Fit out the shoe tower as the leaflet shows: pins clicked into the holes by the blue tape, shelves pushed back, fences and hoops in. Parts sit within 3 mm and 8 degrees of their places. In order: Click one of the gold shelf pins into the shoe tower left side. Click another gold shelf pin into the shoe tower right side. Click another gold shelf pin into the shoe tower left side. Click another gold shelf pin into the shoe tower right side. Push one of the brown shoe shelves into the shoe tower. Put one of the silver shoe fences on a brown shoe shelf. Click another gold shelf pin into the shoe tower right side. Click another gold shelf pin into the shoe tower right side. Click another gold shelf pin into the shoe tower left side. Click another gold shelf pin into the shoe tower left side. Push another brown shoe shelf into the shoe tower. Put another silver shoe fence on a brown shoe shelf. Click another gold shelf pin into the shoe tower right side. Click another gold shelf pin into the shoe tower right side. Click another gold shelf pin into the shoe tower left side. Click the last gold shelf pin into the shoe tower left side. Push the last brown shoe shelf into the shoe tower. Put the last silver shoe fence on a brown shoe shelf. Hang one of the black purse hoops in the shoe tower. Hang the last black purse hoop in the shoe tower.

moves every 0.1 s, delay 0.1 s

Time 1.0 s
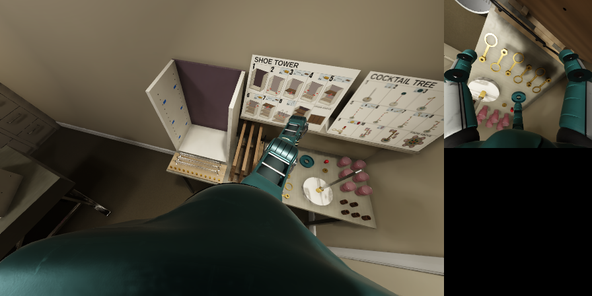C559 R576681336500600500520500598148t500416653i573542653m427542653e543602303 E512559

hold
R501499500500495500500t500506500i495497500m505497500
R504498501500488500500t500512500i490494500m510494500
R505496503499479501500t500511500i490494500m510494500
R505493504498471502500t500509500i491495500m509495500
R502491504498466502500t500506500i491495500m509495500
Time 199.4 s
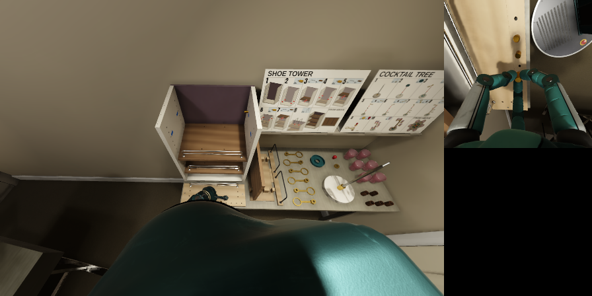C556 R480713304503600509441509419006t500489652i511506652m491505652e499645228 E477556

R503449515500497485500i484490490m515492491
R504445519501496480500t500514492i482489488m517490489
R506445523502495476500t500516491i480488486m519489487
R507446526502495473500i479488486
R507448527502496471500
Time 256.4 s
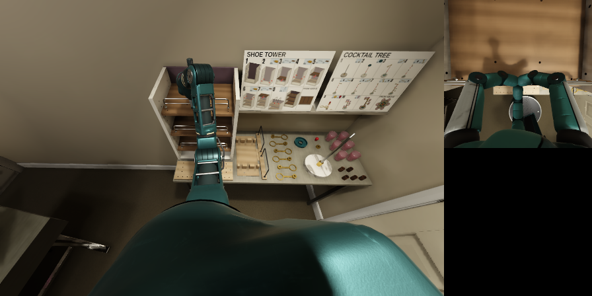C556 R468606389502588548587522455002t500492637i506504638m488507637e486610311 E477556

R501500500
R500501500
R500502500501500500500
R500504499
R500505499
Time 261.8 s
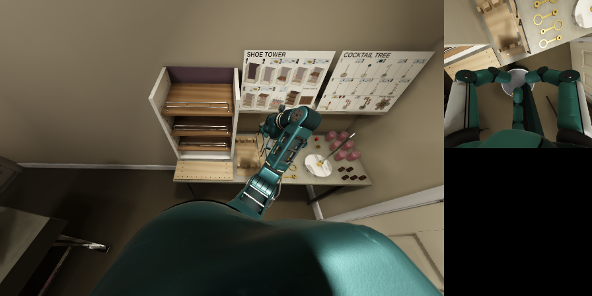C556 R554635348505599514561508421026t500479636i519511637m481511636e530622287 E477556

R545528479493507503500
R541525480494506503500
R532519484496505502500
R522513489497504500500
R511507494498502500500
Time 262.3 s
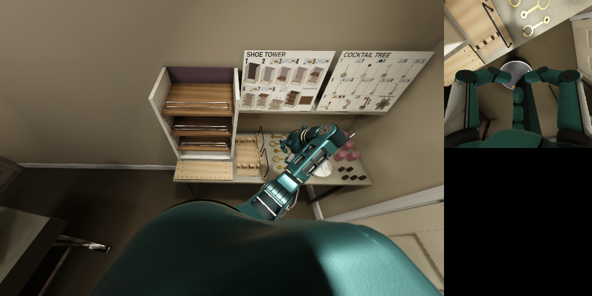C556 R577650337500600502550502413026t500479636i519511637m481511636e540619282 E477556

hold
R500500500
R499500501500500499500
hold
hold
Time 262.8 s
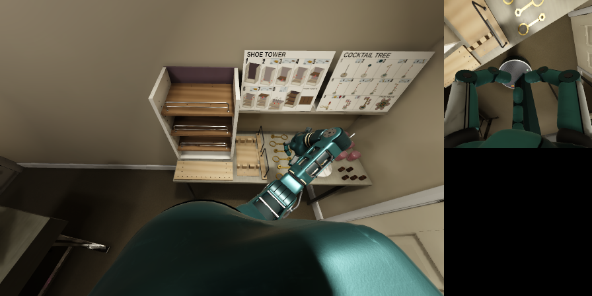C556 R580651335500600500548500413026t500479636i519511637m481511636e541618281 E477556

B506500500
B519500500
R499500501 B534500500
B546500500
R497502507 B552500500
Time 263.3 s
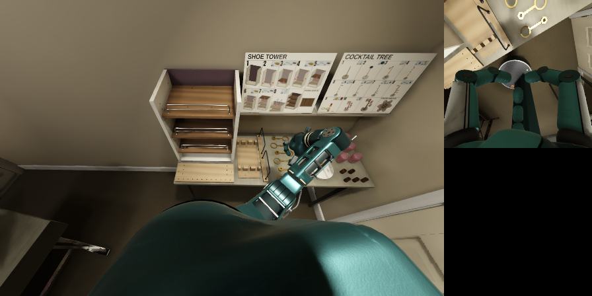C555 R580651336500600501548501412026t500479636i519511637m481511636e540618284 E477556

B551500501
B543500501
B529500500
B513500500
hold
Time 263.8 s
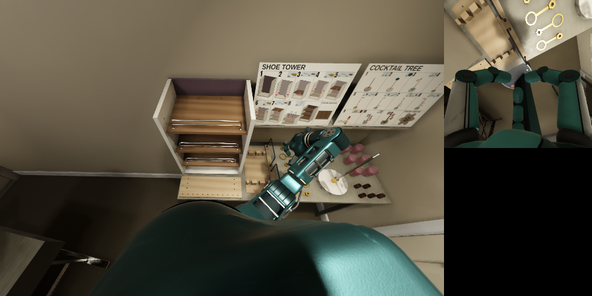C556 R580652335500600499548499413026t500479636i519511637m481511636e542618279 E477556

hold
hold
hold
hold
R499502502
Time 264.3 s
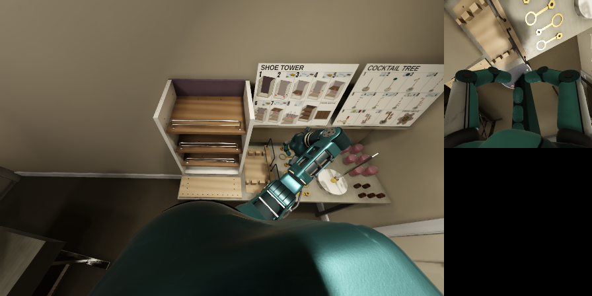C556 R580651336500600500548500412026t500479636i519511637m481511636e541618282 E477556

R500505499e500505500
R501511498e500512500
R500517498e500518500
R500523500e499521499
R500525501e499522499
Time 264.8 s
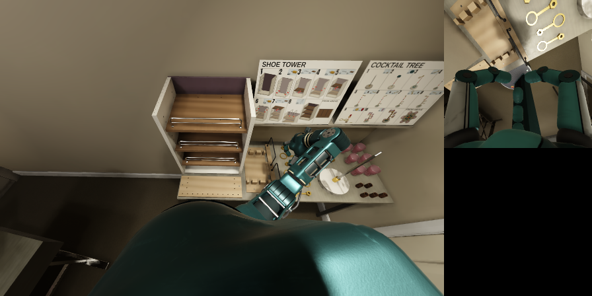C556 R580652336500600500548500413026t500479636i519511637m481511636e541618282 E477556

R500524501e500522500
R500521500e500522500
R500521499e500522500
R500521500e500521500
R499521500e500521500
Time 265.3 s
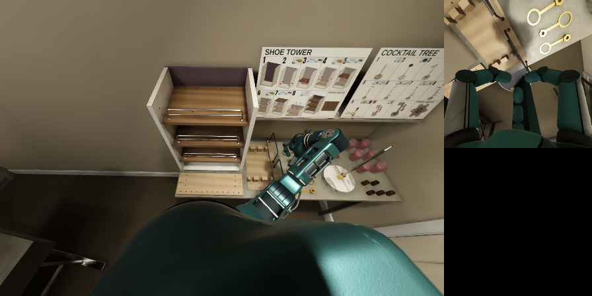C556 R580653335500600500548500413026t500479636i519511637m481511636e541619281 E477556

R499520500e500521500
R500520500e500521500
R500521500e500521500
R500520500e500520500
R500519500e500519500
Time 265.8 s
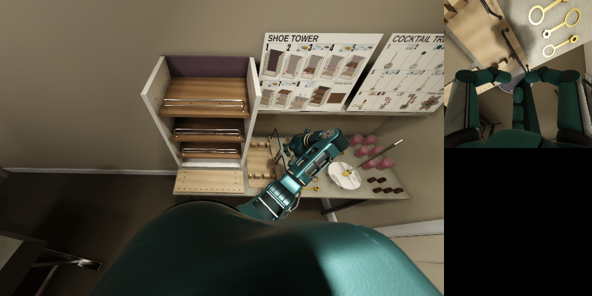C556 R580653335500600500548500412026t500479636i519511637m481511636e541619281 E477556

R500518500e500519500
R500515500e501519501
R500509500e501514501
hold
hold
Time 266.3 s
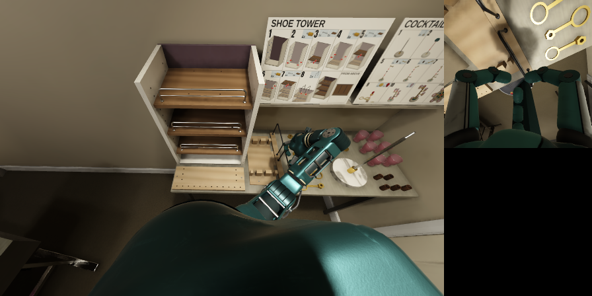C556 R580651335500600500548500412026t500479636i519511637m481511636e541618281 E477556

hold
hold
R499493500
R499488501
R500498502
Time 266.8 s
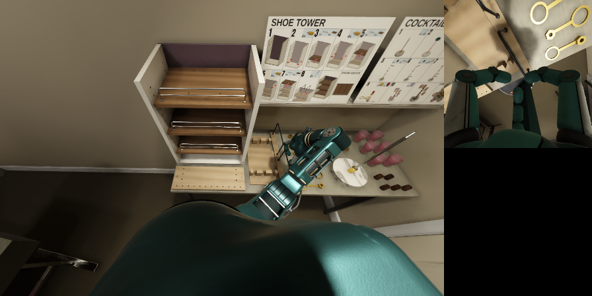C556 R580650335500600500548500412026t500479636i519511637m481511636e541618281 E477556

R500513501
R499522500
R500524500
R500523500
R500521500
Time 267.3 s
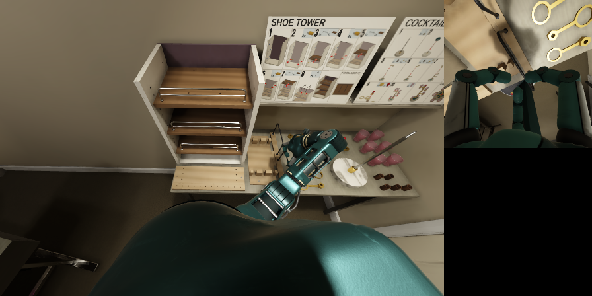C556 R580656336500600500548500413026t500479636i519511637m481511636e540619281 E477556

R500519500
R500516500
R500509500
R500503500
hold
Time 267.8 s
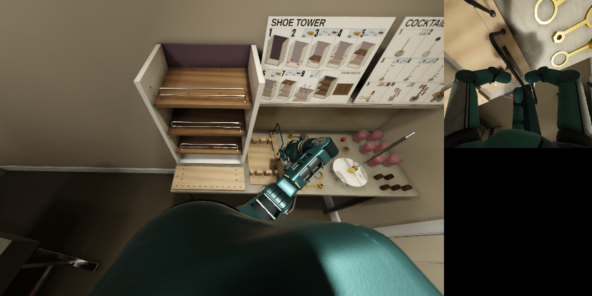C556 R580665336500600500548500413026t500479636i519511637m481511636e539621280 E477556

hold
Rt500503500i497498500m502499500
Rt500505500i495497500m504498500
Rt500505500m504498500
Rt500504500i495497500m504497500
Rt500503500i495497499m504497500
